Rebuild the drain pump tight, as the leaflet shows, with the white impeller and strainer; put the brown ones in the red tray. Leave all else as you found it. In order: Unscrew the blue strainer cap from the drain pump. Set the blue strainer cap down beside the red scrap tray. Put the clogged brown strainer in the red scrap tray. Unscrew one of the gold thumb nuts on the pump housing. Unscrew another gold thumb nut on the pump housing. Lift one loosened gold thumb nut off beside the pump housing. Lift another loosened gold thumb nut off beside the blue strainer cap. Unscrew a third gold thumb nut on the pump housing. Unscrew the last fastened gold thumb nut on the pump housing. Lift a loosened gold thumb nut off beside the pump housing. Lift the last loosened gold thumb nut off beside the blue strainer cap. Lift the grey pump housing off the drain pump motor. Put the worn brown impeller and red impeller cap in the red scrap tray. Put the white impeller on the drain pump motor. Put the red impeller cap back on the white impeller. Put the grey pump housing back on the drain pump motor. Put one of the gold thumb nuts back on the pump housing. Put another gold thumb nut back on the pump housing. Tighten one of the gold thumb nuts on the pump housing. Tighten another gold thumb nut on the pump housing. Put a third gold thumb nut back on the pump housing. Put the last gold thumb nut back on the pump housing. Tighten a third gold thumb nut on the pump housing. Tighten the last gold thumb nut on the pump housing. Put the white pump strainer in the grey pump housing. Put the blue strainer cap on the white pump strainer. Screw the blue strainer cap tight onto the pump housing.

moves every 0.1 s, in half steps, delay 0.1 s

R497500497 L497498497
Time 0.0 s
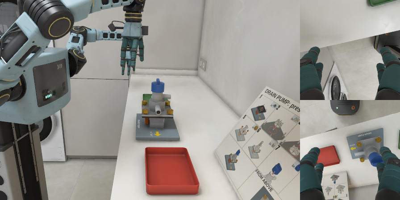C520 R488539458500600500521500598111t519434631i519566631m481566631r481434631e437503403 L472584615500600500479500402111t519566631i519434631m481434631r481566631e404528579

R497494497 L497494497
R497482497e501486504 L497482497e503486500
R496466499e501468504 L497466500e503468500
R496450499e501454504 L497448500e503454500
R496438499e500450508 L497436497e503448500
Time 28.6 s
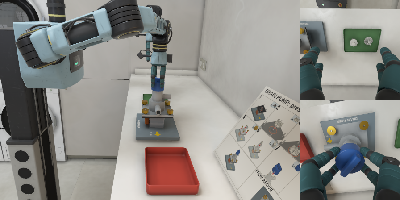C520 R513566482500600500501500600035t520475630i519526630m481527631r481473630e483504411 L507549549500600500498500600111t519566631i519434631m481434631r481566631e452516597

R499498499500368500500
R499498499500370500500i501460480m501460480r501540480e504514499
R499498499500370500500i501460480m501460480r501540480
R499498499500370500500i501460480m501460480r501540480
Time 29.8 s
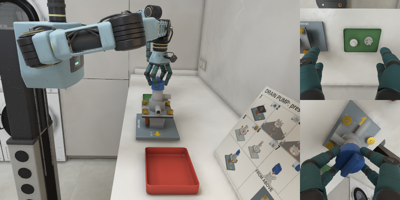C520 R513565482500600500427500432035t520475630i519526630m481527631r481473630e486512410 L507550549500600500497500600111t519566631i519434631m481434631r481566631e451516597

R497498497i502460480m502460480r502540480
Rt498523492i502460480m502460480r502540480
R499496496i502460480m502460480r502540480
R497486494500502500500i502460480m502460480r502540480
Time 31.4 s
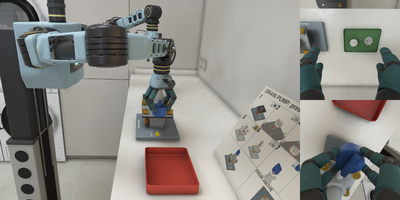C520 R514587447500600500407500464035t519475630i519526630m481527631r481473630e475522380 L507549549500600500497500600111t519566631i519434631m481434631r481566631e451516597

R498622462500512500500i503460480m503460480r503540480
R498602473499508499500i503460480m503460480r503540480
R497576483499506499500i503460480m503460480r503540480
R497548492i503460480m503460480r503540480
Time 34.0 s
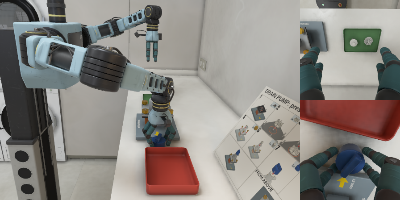C520 R514612440500600500404500472050t519467630i519533631m481534631r481466631e474531379 L507550549500600500497500600111t519566631i519434631m481434631r481566631e452516597

Ri500503500m500503500
Rt500500501
hold
R497500500
R497502500
hold
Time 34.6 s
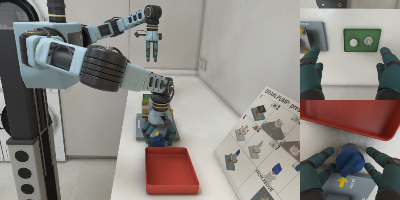C520 R514612440500600500404500472060t519462631i519538631m481538631r481462631e474531379 L507549549500600500497500600111t519566631i519434631m481434631r481566631e452516597

hold
R499492501
R499478501
R499456504500502500500
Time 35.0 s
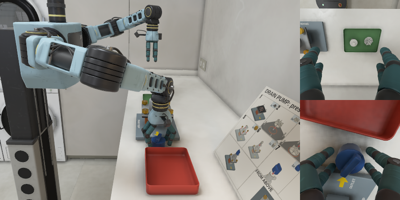C520 R514612440500600500404500472060t519462631i519538631m481538631r481462631e474531380 L507549549500600500497500600111t519566631i519434631m481434631r481566631e452516597

R497432509500508500500
R500408523500520500500
R501392540500532500500
R502384558501546501500e523450536
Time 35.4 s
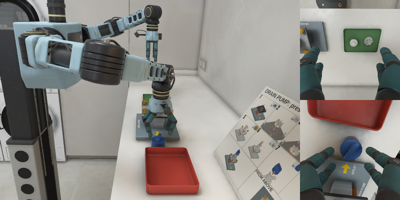C520 R514599443500600500402500479060t519462631i519538631m481538631r481462631e474527379 L507549549500600500497500600111t519566631i519434631m481434631r481566631e452516597

R504380571501556501500
R506380578500564500500
R504382582500568500500
R503392586500574500500
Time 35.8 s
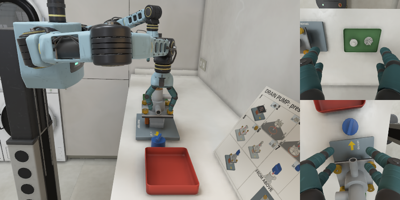C520 R515578455500600500401500514060t519462631i519538631m481538631r481462631e478519386 L507550549500600500497500600111t519566631i519434631m481434631r481566631e452516597

R504404590501580501500e527452587
R505430596501586501500e524460593
R503458600500592500500e520470597
R503484589501582499500e517484589
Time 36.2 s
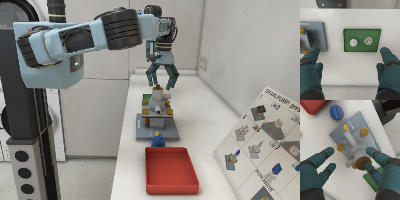C520 R516563472499600500420500559060t519462631i519538631m481538631r481462631e483510400 L507549549500600500497500600111t519566631i519434631m481434631r481566631e452516597

R503500569501564499500e510494565
R499504541501542499500
R497504517
hold
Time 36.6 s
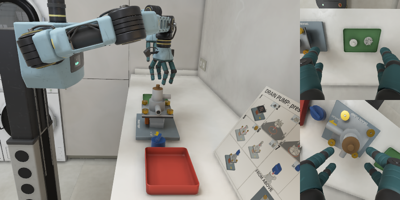C520 R517562484500600499447500585060t519462631i519538631m481538631r481462631e485508414 L507550549500600500497500600111t519566631i519434631m481434631r481566631e452516597

hold
hold
R499500499t500501500i500499500m500498500r500501500
R499508499t500512500i500488500m500488500r500512500
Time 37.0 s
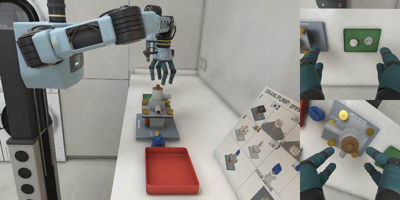C520 R517562484500600500448500585060t519462631i519538631m481538631r481462631e485508414 L507549549500600500498500600111t519566631i519434631m481434631r481566631e452516597

R499520499
R497528497t500512500i500488500m500488500r500512500
R499528496t500505500i500489500m500489500r500511500
R500518497t500505500i500495500m500495500r500505500
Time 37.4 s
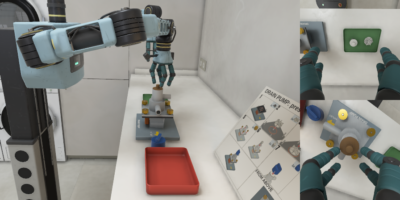C520 R517566484500600500448500585035t519475631i519527631m481527631r481473631e486509414 L507550549500600500497500600111t519566631i519434631m481434631r481566631e452516597

Rt500504500i500495500m500495500r500504500
Rt500505499i500494499m500494499r500506499
Rt500515495i500478492m500478492r500522492
Rt500505498i500493498m500493498r500507498
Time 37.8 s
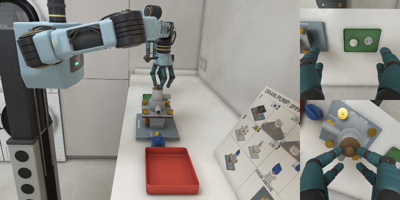C520 R517568484500600500448500585022t519480631i519519630m481519630r481480630e486510414 L507550549500600500498500600111t519566631i519434631m481434631r481566631e452516597

Rt500502501i500499501m500499501r500501501
R496500496t500496502i500506503m500503504r500497504
hold
Rm500498501r500502501
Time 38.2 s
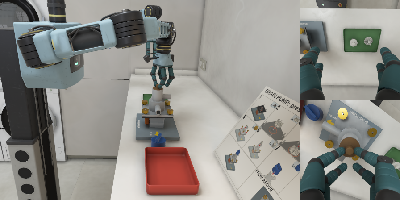C520 R517568484500600500448500585017t519483631i519516631m481513630r481487630e486510414 L507550549500600500497500600111t519566631i519434631m481434631r481566631e452516597

Rt500501500i500499500m500501500r500499500
R496498499t500507498i500489497m500492497r500508497
Rt500505500i500495500m500498500r500502500
Rt500504501i500496501r500502501
Rt500503499i500495498m500497499r500503499
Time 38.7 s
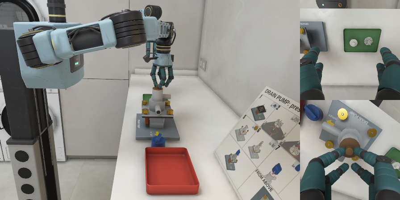C520 R517568484500600500448500585012t519485631i519513631m481509630r481491630e486510414 L507550549500600500497500600111t519566631i519434631m481434631r481566631e452516597

Rt500509496i500485493m500487494r500512494
Rt500514492i500477487m500480488r500520488
Rm500483490r500517490
R497496497t500515494i500477489m500482491r500518491
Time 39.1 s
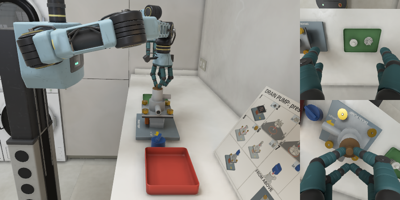C520 R517568484500600500448500585009t519486630i519512630m481505628r481494628e486510414 L507550549500600500497500600111t519566631i519434631m481434631r481566631e452516597

R497486497m500483491
R497470497i500478489
R499444496
R498422493e492470503
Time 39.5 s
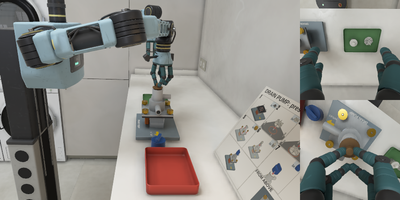C520 R517566484500600500448500585009t519487630i519512631m481505629r481494629e486510414 L507550549500600500498500600111t519566631i519434631m481434631r481566631e452516597

R498416479501502501500e489464492
R496424460501506501500e485466475
R497454428500512500500
R498484395500516500500
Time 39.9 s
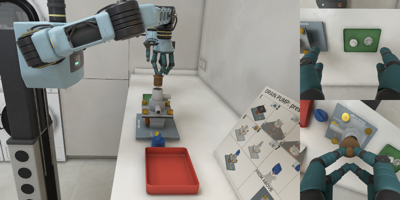C520 R517552481500600501449499586009t519487630i519512631m481505629r481495629e484504412 L507550549500600500497500600111t519566631i519434631m481434631r481566631e452516597

R499518374500520500500
R498542364500522500500e465524389
R497558361499522501500e458532390
R495564361499522501500e451534398
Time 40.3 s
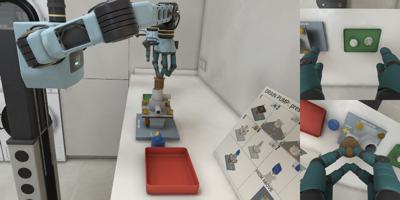C520 R517553462500600501459499591009t519487630i519512631m481505629r481495629e479505394 L507550549500600500498500600111t519566631i519434631m481434631r481566631e452516597

R495566361499522501500e446538403
R495566364499522501500e440536412
R496566363499520501500
R496566363499520501500
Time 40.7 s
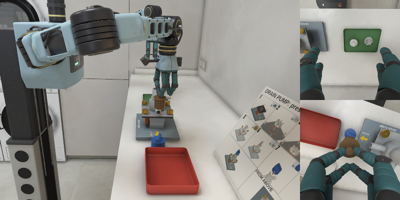C520 R517564437500600501471499596009t519487630i519512631m481505629r481495629e470512376 L507549549500600500498500600111t519566631i519434631m481434631r481566631e451516597

R496566363497522500500
R496566366499522499500
R495566367499522499500
R495566370499520501500
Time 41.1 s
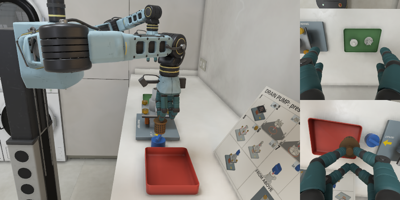C520 R517576413500600501484499599009t519487630i519512631m481505629r481495629e458519364 L507549549500600500498500600111t519566631i519434631m481434631r481566631e452516597

R497566388497518500500e459520477
R497566411497514500500
R498554445
R498540470499504499500
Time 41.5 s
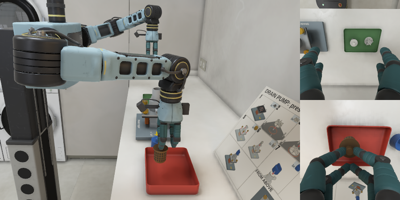C520 R517588393500600501495499600009t519487630i519512631m481505629r481495629e449523358 L507549548500600500497500600111t519566631i519434631m481434631r481566631e452516597

R498522490
hold
hold
hold
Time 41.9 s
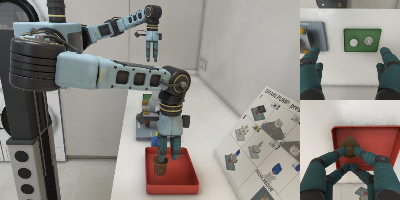C520 R517594389500600501497499600009t519487630i519512631m481505629r481495629e448525358 L507549549500600500497500600111t519566631i519434631m481434631r481566631e452516597

hold
hold
R497500503
R499498504
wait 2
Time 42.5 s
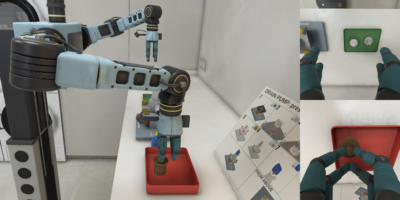C520 R517594389500600500497500600009t519487630i519512631m481505629r481495629e448525358 L507549549500600500497500600111t519566631i519434631m481434631r481566631e452516597

hold
R499514501
R499528501499502501500
R499544501
R500546500
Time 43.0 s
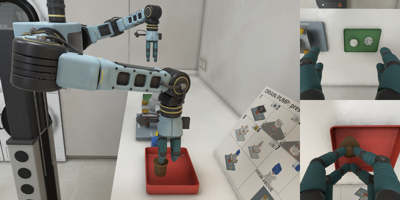C520 R517596389500600500497500600009t519487630i519512631m481505629r481495629e449525358 L507549549500600500497500600111t519566631i519434631m481434631r481566631e452516597

R500538500
R499524501
hold
Rt500514494i500477488
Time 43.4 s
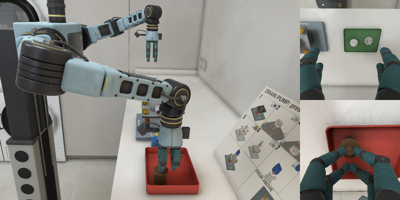C520 R517603389499600500498500600009t519487630i519512631m481505629r481495629e450527359 L507549548500600500498500600111t519566631i519434631m481434631r481566631e452516597

R497502500
hold
hold
R497500500
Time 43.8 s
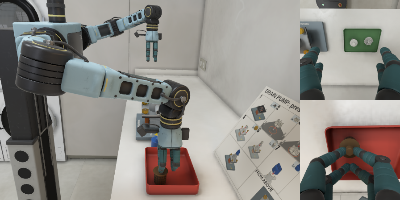C520 R517603390499600500498500600009t519487630i519512630m481505629r481495629e450527359 L507549549500600500497500600111t519566631i519434631m481434631r481566631e452516597

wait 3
Rt500512495i500480490m500485492r500515492 L497508489499488501500t500497500i500504500m500504500r500496500
Rt500505498i500491497m500494497r500506497 L495518476500472503500t500488500i500512500m500512500r500488500
Rt500499500i500501500m500501500r500499500 L495534453499448507500t500488500i500512500m500512500r500488500
Rt500497500i500503500m500504500r500496500 L493548435497426511500t500489500i500511500m500511500r500489500
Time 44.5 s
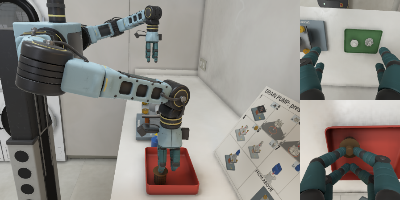C520 R517603390499600500498500600010t519486630i519512630m481505629r481494629e450527359 L506551547499600500491500600107t519562631i519438631m481438631r481562631e452517597

Rt500496500i500505500m500505500r500495500 L490560418493406513500t500489500i500511500m500511500r500489500
R500498500t500487500i500513500m500516501r500484501 L484568410493396513500t500489500i500511500m500511500r500489500e535510475
R500488506500504500500t500489500m500516501r500484501 L480570403489390512500t500489500i500511500m500511500r500489500e531510477
R500474517500508500500t500494500m500514501r500486501 L477572400487388510500t500489500i500511500m500511500r500489500
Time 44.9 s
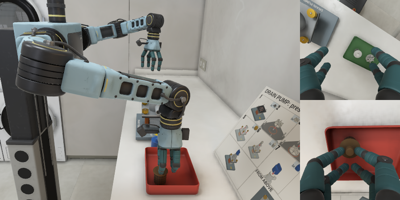C520 R517604389499600500498500600021t519480631i519518631m481512629r481488629e450527359 L505561534493600496442500582078t519547631i519452631m481452631r481548631e459518593

R505460544500522503500i500503500m500507501r500493501 L474572397485388507500t500489500i500511500m500511500r500489500
R511452572502536507500 L474572397482388505500t500489500i500511500m500511500r500489500
R517454600503550511500 L474568400482394502500t500490500i500512500m500512500r500488500
R521460620504560513500m500501500r500499500 L476562407483404500500t500495500i500505500m500505500r500495500
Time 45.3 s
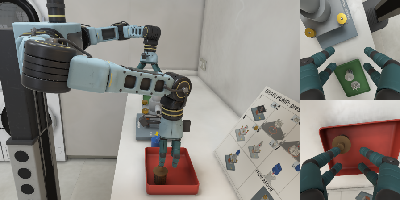C520 R518598396498600500510500600036t519474631i519526631m481525631r481475631e453526361 L502574515496599484404500527052t519533631i519464632m481464632r481536632e464521589

R522466633504566513500m500501500e576484559 L479548424484424499500t500496500i500506500m500506500r500494500e522512480
R519468635506570511500e576486565 L483532445489446497500t500495499i500506499m500506499r500494499
R518468637509570511500e569488567 L488516469493470499500t500487497i500519495m500519495r500481495
R517468638510570510500e561492567 Lt500500499i500502500m500502500r500498500
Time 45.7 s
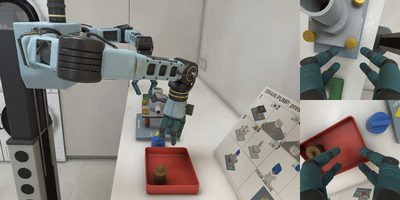C520 R522592418491599505546500589035t519474631i519526631m481526631r481474631e466523370 L499583501506597476403500477037t519526631i519472631m481472631r481528631e468524585

R514468638511570508500e554494565 Lt500503501
R514468638511570508500e548490568
R514472636513568507500
R512482626511564505500 Lt500501500i500498500m500498500r500502500
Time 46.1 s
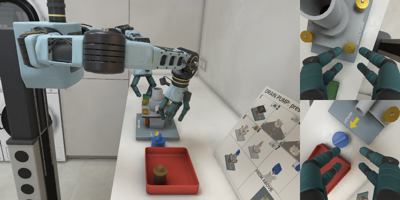C520 R525586443489598515579500561035t519474630i519526631m481526631r481474631e476521382 L498584499507597475404500472033t519525631i519476631m481476631r481524631e469524584

R509490600511550503500
R506496572510536501500
R501500540506520500500
R499500516
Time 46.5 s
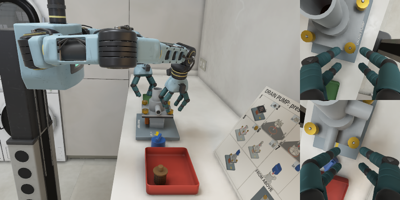C520 R527584462492597523595500532035t519474630i519526631m481526631r481474631e481521392 L498584499507597475404500472035t519526631i519474631m481474631r481526631e468525584

hold
hold
R499500499501500499500
hold
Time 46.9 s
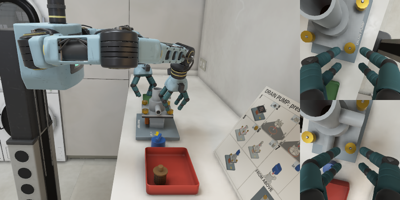C520 R528584464493597524596500529035t519474631i519526631m481526631r481474631e482521393 L498584499507597475404500472035t519526631i519474631m481474631r481526631e468525584

L497500500
L499500501
hold
R497498500 L499500501
L497500500
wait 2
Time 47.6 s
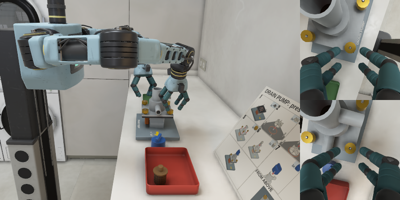C520 R528584464493597525596499529035t519474631i519526631m481526631r481474631e482521392 L498584499507597475404500472035t519526631i519474631m481474631r481526631e468525585

R497508500 L497508500500498500500
R499518499500500503500 L499518499
R499532499 L497532497
R499540499 L497540497499498499500
R497540500 L497538500
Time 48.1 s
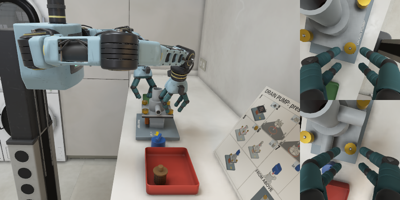C520 R528587464492597525596500529035t519474631i519526631m481526631r481474631e482523393 L498587499507597475404500471035t519526631i519474631m481474631r481526631e469526584

R497530500 L497530500
R497516500 L497516500
Re503498506
hold
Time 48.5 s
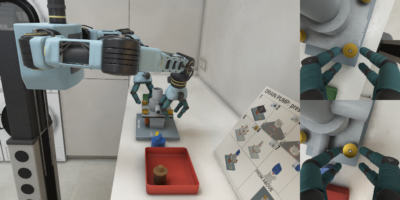C520 R528593464492597525596501529035t519474631i519526631m481526631r481474631e483526393 L498593499508596475404500470035t519526631i519474631m481474631r481526631e469529584

hold
hold
R499500499
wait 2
R497500497
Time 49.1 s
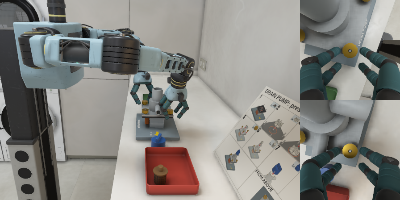C520 R528593464492597525596501529035t519474631i519526631m481526631r481474631e483525394 L498593499508596475404500471035t519526631i519474631m481474631r481526631e469529584

hold
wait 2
R497498500501498499500t500505500i500494500m500494500r500506500 Lt500494500i500506500m500506500r500494500
Ri500494499m500494499r500506499 Lt500495499i500507498m500507498r500493498
Rt500518494i500472489m500472489r500528489 Lt500481493i500529488m500529488r500471488
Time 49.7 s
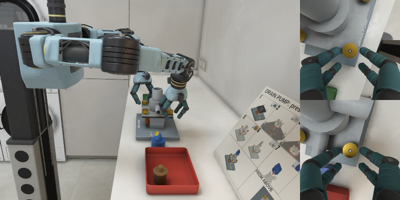C520 R528593464492596525596500529033t519475631i519525631m481525631r481475631e482525393 L498593499508596475404500471034t519525631i519475631m481475631r481525631e469528584

Rt500504500i500496500m500496500r500504500 Lt500495500i500505500m500505500r500495500
Rt500497501i500503501m500499502r500501502 L497500500500498500500t500502501i500497501m500500502r500500502
Rt500507498i500486496m500495499r500505499 Lt500492498i500513496m500504500r500496500
Rt500525488i500461478m500468480r500532480 Lt500474487i500538477m500531480r500469480
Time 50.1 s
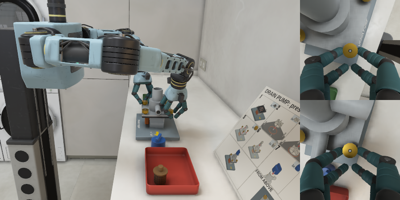C520 R528593464492596525596500529024t519480630i519521631m481513629r481487629e482525393 L498593499508596475405500470023t519520631i519480631m481488629r481512629e469528584

R499500499499496499500t500537475i500448454m500454456r500546456 L499500499500498500500t500462474i500551454m500546456r500454456
R500500500499488499500t500538473i500448449m500461458r500540458 L496498499500488500500t500462472i500551451m500539458r500461458
R501498501500474500500i500448449m500461459 L493498496501474499500t500461473i500551451m500539459r500461459
R509498505500442500500 L489498495501440499500i500551450m500539459r500461459
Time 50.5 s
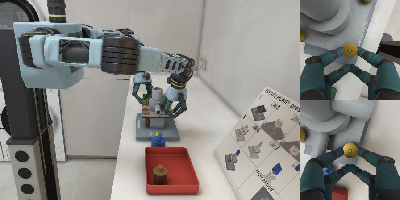C520 R528593464492597525595499532018t519484629i519518630m481504626r481495626e483525393 L498593499508596475405500468018t519517629i519483630m481496626r481504626e469529584

R513498510500408500500t499537474i500448448m500461458r500539458 L484498490500408500500i500552449m500539458r500461458e515496481
R514498517500384500500i500448449 L483498486500386500500
R512498520500382500500e523508592 L486498483499384501500
R506498514500416500500 L490498487499416501500
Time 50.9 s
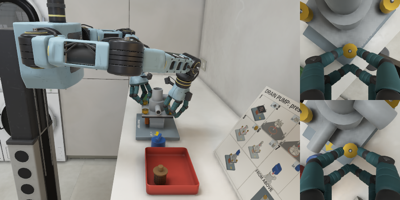C520 R530593465482597518570500571018t519484629i519518630m481504626r481496626e486528402 L496593498519597483430501428018t518517629i519483630m481496626r481504626e471528581

hold
L497498497500484500500
hold
hold
